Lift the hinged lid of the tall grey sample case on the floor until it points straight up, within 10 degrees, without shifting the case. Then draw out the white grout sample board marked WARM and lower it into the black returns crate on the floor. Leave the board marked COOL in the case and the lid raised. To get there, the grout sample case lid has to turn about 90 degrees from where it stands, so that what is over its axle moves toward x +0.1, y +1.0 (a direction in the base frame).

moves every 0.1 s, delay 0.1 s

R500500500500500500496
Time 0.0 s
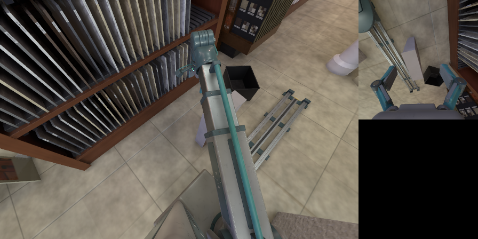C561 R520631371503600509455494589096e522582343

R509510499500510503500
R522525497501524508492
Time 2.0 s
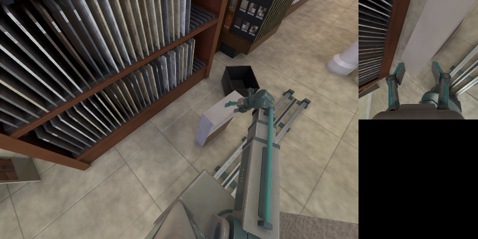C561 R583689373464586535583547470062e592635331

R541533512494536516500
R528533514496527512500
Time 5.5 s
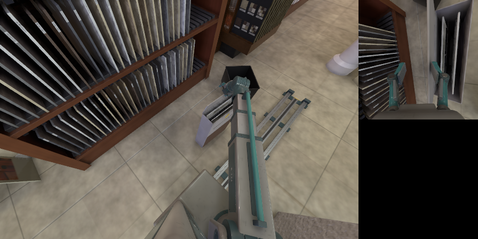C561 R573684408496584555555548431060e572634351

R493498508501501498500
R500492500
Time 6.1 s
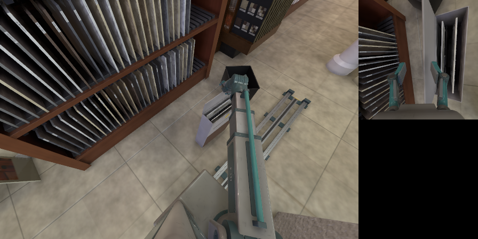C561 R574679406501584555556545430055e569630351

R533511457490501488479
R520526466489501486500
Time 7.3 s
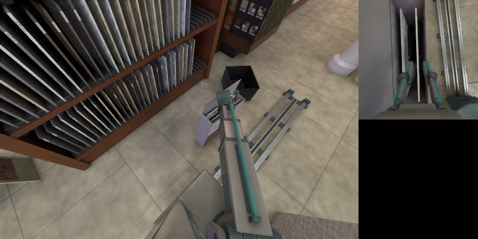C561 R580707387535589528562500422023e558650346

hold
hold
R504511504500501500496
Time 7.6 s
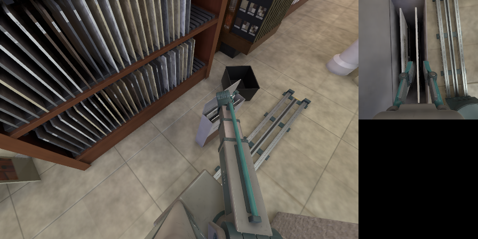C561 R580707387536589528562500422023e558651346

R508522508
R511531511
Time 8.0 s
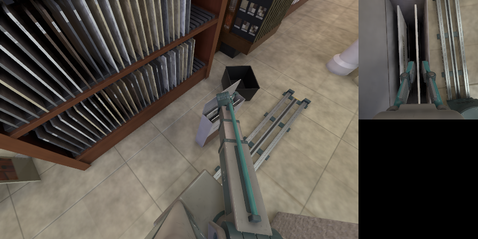C561 R583714389536589528562500421019e559656349

R510524508
R507516505
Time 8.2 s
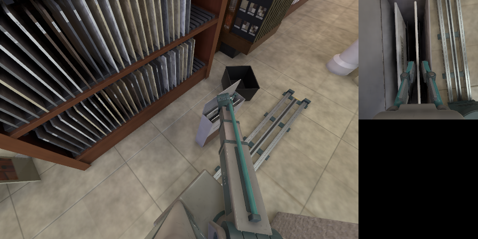C561 R585719391536589528562500421019e561660351

R503508502
hold
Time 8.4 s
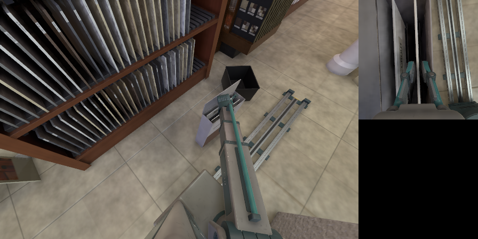C561 R586722392536589528562500421019e562663352

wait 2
R500500500500500501481
R500498500
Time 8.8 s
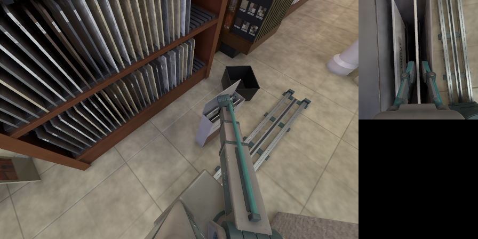C561 R586722392536589528562500421019e563664352

R500488500
R500475500
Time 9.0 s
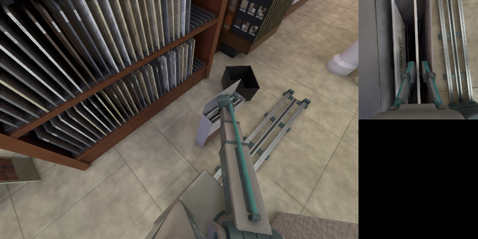C561 R586722392536589528562500421015e563663352

R500457500
R500443499
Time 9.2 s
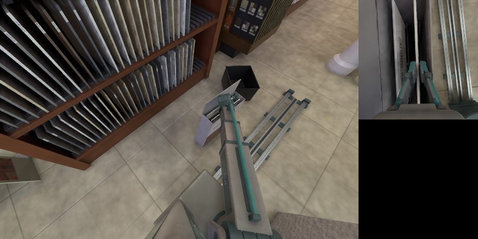C561 R586720391535590527562500421010e563661352

R499433499
R499429499
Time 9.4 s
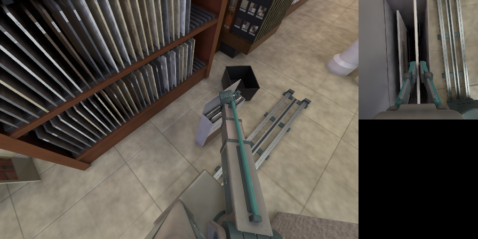C561 R586711392535590527562500421010e563654352

R500427500
R500429500
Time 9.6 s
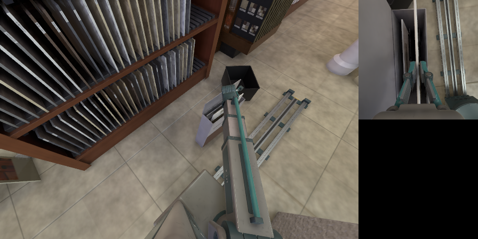C561 R586700391534590526562500421010e563644352

R500430500
R500429499
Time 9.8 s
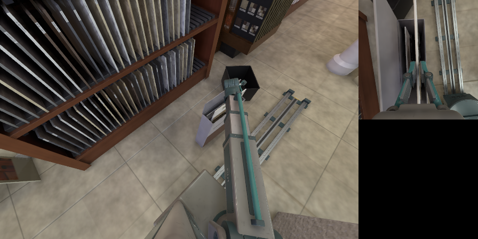C561 R586688392534590527562500421010e563634352

R500429499
R500429500
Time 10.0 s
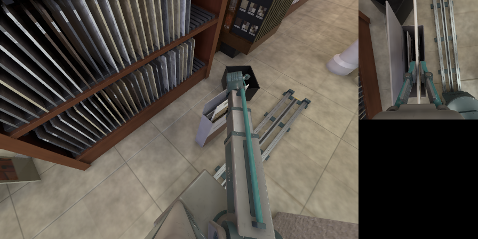C561 R586677392534590527562500421010e563625351

R500430500
R500430500
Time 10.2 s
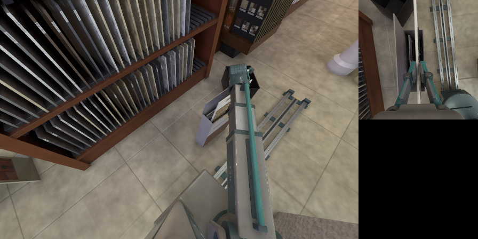C561 R586665391534590527562500421010e563615351

R500429500
R500429500
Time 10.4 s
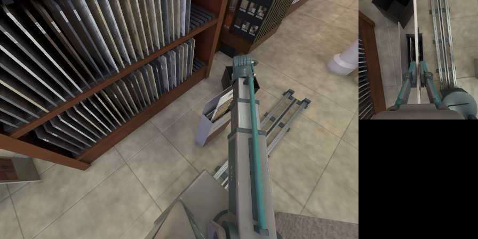C561 R586654392534590527562500421010e563605352

R500429500
R500430499
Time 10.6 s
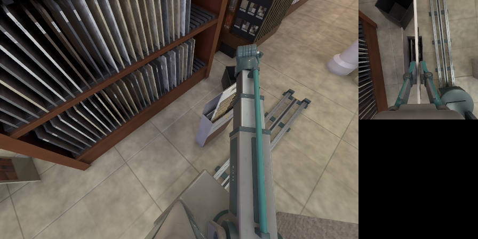C561 R586642392534590527562500421010e563595352

R500429499
R500429499
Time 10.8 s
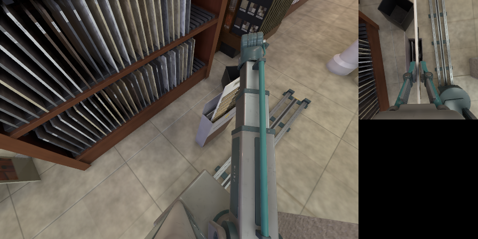C561 R586631392534590527562500421010e563585352

R500429500
R500430500
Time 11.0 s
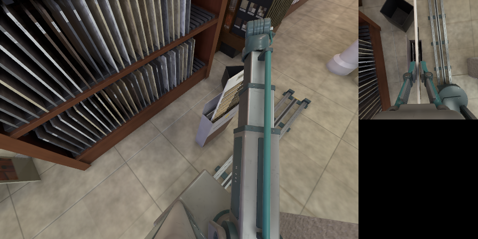C561 R586619391534590527562500421010e563576352

R500430500
R500430500
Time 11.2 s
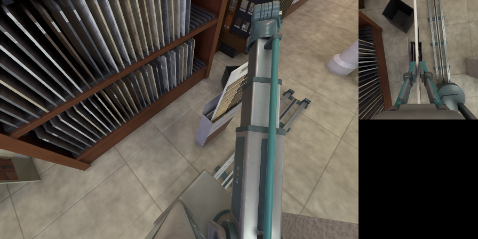C561 R586608392534590527562500421010e563566353

R500432499
R500437498
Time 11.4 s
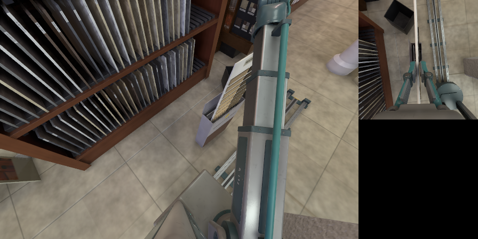C561 R586596392534590527562500421010e564556354

R504450493
R509463487
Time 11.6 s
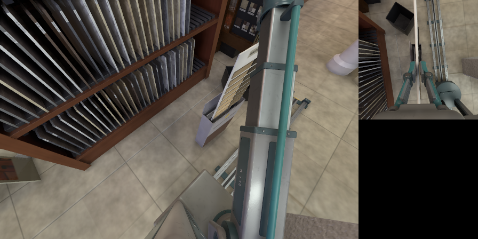C561 R586586392534590527562500421010e564546354

R517476478
R521485473
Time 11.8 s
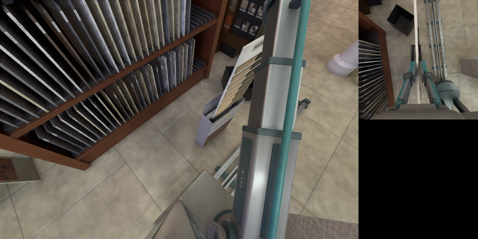C561 R587579390535590528562500421010e565540353

R516491477
hold
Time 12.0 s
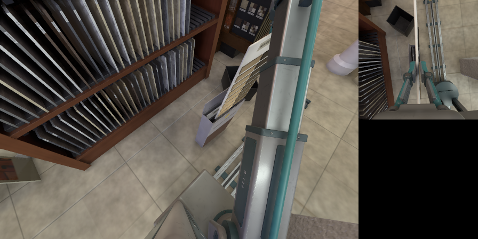C561 R591576386535590528562501421010e568538349

R502496496
hold
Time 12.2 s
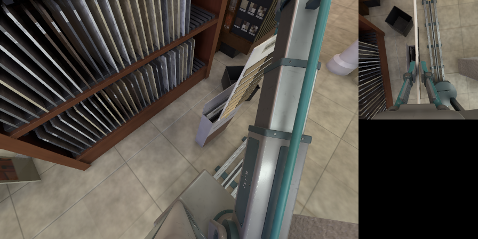C561 R593576383535589527562500421010e569538346

hold
hold
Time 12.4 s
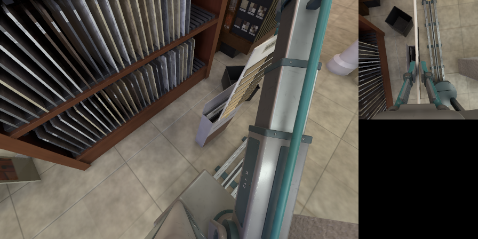C561 R593576383535589528562500421010e569538346

B501500500
B506500500
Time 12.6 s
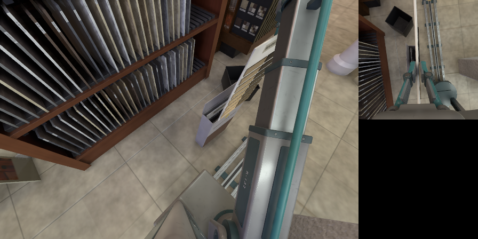C561 R593576383535589528562500421010e569538346

B513500500
B520500500
